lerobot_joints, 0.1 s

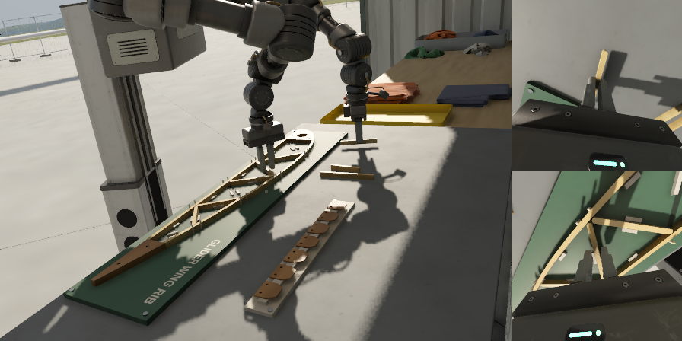R joints 71 -8 -121 105 -67 -25 82, 297 -1 37, 0 0 -100, -86 -50 0, 17. L joints 78 14 -122 64 -54 4 -38, 577 202 29, 0 0 -100, -5 -100 0, 7. Torso joints 909. Base. Camera 470 -1208 498, -16 92 -36, 98 12 -13
{"right_j1.pos": 71.5, "right_j2.pos": -7.8, "right_j3.pos": -120.8, "right_j4.pos": 104.6, "right_j5.pos": -67.0, "right_j6.pos": -24.7, "right_j7.pos": 82.3, "right_grip.pos": 15, "left_j1.pos": 78.1, "left_j2.pos": 14.1, "left_j3.pos": -122.1, "left_j4.pos": 64.1, "left_j5.pos": -53.6, "left_j6.pos": 3.5, "left_j7.pos": -38.0, "left_grip.pos": 6, "t1.pos": 908.7, "forward.pos": 0.0, "left.pos": 0.0, "turn_left.pos": 0.0}

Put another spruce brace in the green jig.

{"right_j1.pos": 73.5, "right_j2.pos": -7.7, "right_j3.pos": -119.4, "right_j4.pos": 106.9, "right_j5.pos": -68.5, "right_j6.pos": -23.3, "right_j7.pos": 83.7, "right_grip.pos": 15, "left_j1.pos": 80.5, "left_j2.pos": 16.3, "left_j3.pos": -120.2, "left_j4.pos": 68.2, "left_j5.pos": -56.4, "left_j6.pos": 3.5, "left_j7.pos": -34.4, "left_grip.pos": 0, "t1.pos": 908.7, "forward.pos": 0.0, "left.pos": 0.0, "turn_left.pos": 0.0}
